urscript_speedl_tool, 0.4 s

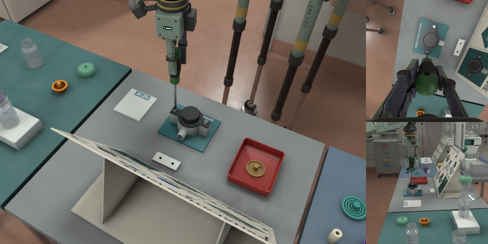R -10 514 601, 3 100 0, -23 0 -97, 31. Camera 734, 1 77 63, 100 -2 0

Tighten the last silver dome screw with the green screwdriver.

speedl(in_tool([0.003, -0.002, -0.033, 0.02, -0.02, -1.05]), a=5)
rq_move(210)
